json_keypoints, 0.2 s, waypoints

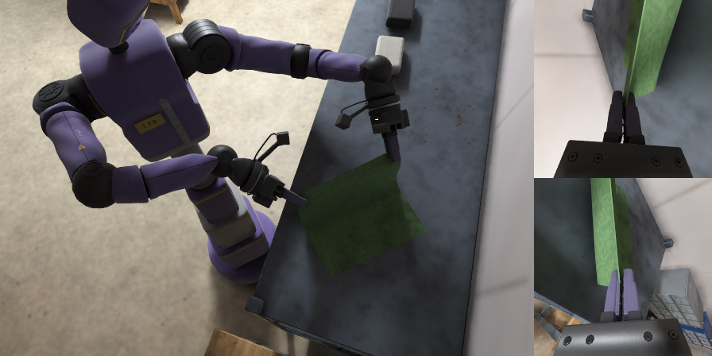R 400 198 1498, 63 60 -48, 62 -2 79, 2. L 405 418 1503, 83 -19 -52, -53 1 -85, 2. Camera 644 88 2189, -42 10 -90, 43 90 -11
{"right": {"points": [324.0, 125.1, 1556.3, 393.3, 197.8, 1489.8, 406.8, 197.4, 1507.0]}, "left": {"points": [305.3, 440.6, 1565.2, 399.3, 417.8, 1493.3, 410.9, 417.4, 1511.9]}}

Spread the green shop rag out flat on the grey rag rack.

{"right": {"points": [261.0, 124.9, 1504.7, 325.0, 196.8, 1432.4, 338.8, 196.3, 1446.9]}, "left": {"points": [244.4, 440.6, 1522.7, 330.4, 418.2, 1441.4, 343.0, 417.8, 1457.4]}}
